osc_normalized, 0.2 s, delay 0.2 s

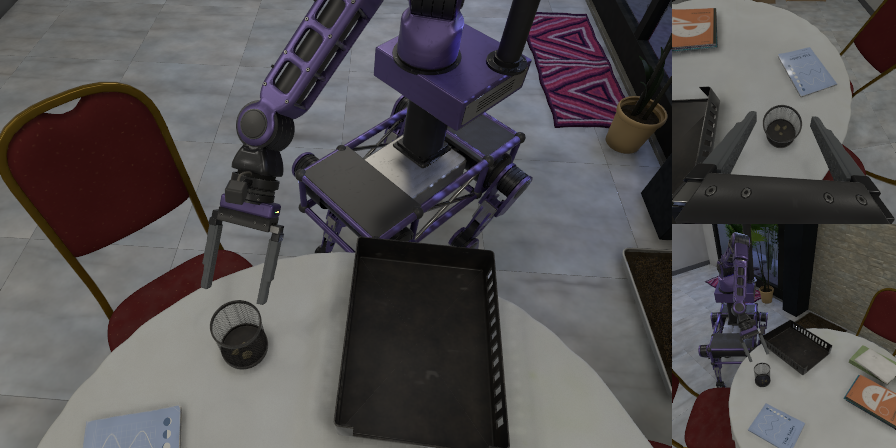R 693 234 168, 61 39 -69, 54 -84 0, 80. Camera 805 605 799, -39 -46 -80, -76 65 0

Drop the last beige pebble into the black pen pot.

[-0.024, -0.017, 0.080, 0.000, 0.000, 0.000, -1.00]
